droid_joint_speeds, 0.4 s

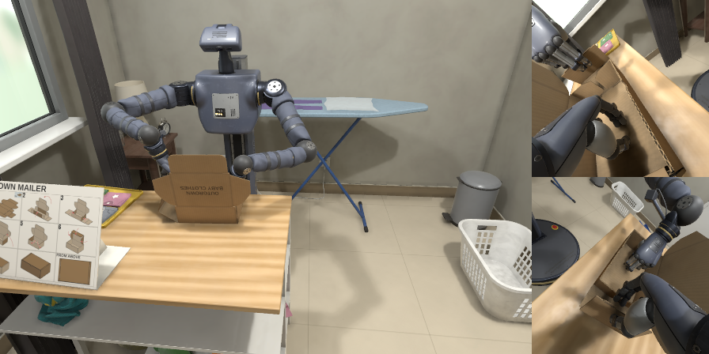R joints 86 41 -91 95 101 -71 -41, 510 -140 111, 2 -28 -96, -5 96 -28, 21, tips 15 27 124, 23 63 126, 7 62 125, -10 42 58, -22 41 52. L joints 49 29 -58 92 78 -69 -40, 503 42 17, 1 0 -100, -5 100 0, 22, tips 15 -29 124, 23 -64 125, 6 -67 125, -10 -41 65, -21 -39 59. Torso joints 621. Base. Camera 1597 385 745, -87 -13 -47, -12 99 -3

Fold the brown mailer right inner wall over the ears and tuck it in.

[0.00, 0.00, 0.00, 0.00, 0.00, 0.00, 0.00, 0.61, 0.000, 0.006, 0.000, 0.000, -0.004, -0.002, 0.000, 0.010, 0.003, 0.000, 0.006, 0.010, 0.001, -0.002, 0.007, 0.00, 0.00, 0.00, 0.00, 0.00, 0.00, 0.00, 0.74, 0.000, 0.000, 0.000, 0.000, 0.000, 0.000, 0.000, 0.000, 0.000, 0.000, 0.000, 0.000, 0.000, 0.000, 0.000, 0.000, 0.000, 0.000, 0.000]
